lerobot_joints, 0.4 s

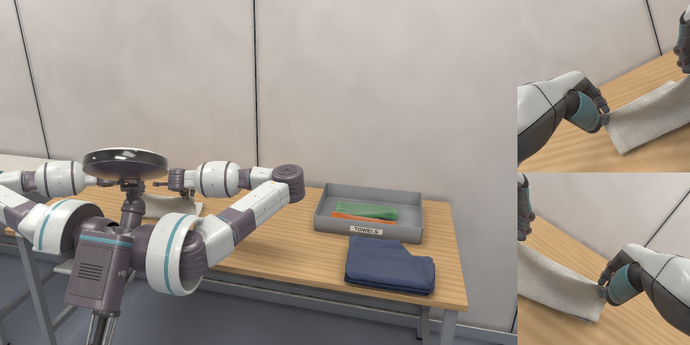R joints 136 29 -96 124 36 -82 95, 724 85 921, 36 11 -93, 92 11 37, 1, tips 22 48 152, 30 70 154, 6 70 154. L joints -25 102 65 136 38 -63 81, 697 309 927, 38 -3 -92, -92 -12 -38, 0, tips 23 -49 151, 30 -70 154, 6 -70 154. Torso joints 252. Base. Camera -904 -743 1799, 88 27 -40, 28 -96 -2
{"right_j1.pos": 135.9, "right_j2.pos": 29.5, "right_j3.pos": -95.6, "right_j4.pos": 123.9, "right_j5.pos": 36.0, "right_j6.pos": -81.6, "right_j7.pos": 95.2, "right_grip.pos": 1, "right_thumb_x.pos": 22.1, "right_thumb_y.pos": 48.2, "right_thumb_z.pos": 151.6, "right_index_x.pos": 30.2, "right_index_y.pos": 70.2, "right_index_z.pos": 154.0, "right_middle_x.pos": 5.9, "right_middle_y.pos": 70.0, "right_middle_z.pos": 153.6, "left_j1.pos": -25.3, "left_j2.pos": 102.4, "left_j3.pos": 64.8, "left_j4.pos": 135.6, "left_j5.pos": 38.3, "left_j6.pos": -62.6, "left_j7.pos": 80.9, "left_grip.pos": 0, "left_thumb_x.pos": 22.9, "left_thumb_y.pos": -49.3, "left_thumb_z.pos": 151.4, "left_index_x.pos": 30.3, "left_index_y.pos": -70.1, "left_index_z.pos": 153.9, "left_middle_x.pos": 6.0, "left_middle_y.pos": -69.9, "left_middle_z.pos": 154.2, "t1.pos": 252.4, "forward.pos": 0.0, "left.pos": 0.0, "turn_left.pos": 0.0}

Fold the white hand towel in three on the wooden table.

{"right_j1.pos": 134.7, "right_j2.pos": 29.2, "right_j3.pos": -96.1, "right_j4.pos": 122.4, "right_j5.pos": 33.9, "right_j6.pos": -80.5, "right_j7.pos": 95.0, "right_grip.pos": 0, "right_thumb_x.pos": 22.3, "right_thumb_y.pos": 56.3, "right_thumb_z.pos": 148.7, "right_index_x.pos": 29.7, "right_index_y.pos": 62.6, "right_index_z.pos": 151.3, "right_middle_x.pos": 6.1, "right_middle_y.pos": 67.1, "right_middle_z.pos": 152.3, "left_j1.pos": -27.2, "left_j2.pos": 103.1, "left_j3.pos": 64.9, "left_j4.pos": 134.3, "left_j5.pos": 35.9, "left_j6.pos": -61.4, "left_j7.pos": 82.0, "left_grip.pos": 0, "left_thumb_x.pos": 22.7, "left_thumb_y.pos": -57.8, "left_thumb_z.pos": 148.5, "left_index_x.pos": 29.9, "left_index_y.pos": -62.2, "left_index_z.pos": 150.9, "left_middle_x.pos": 5.6, "left_middle_y.pos": -66.3, "left_middle_z.pos": 152.4, "t1.pos": 253.0, "forward.pos": 0.1, "left.pos": 0.1, "turn_left.pos": 0.0}
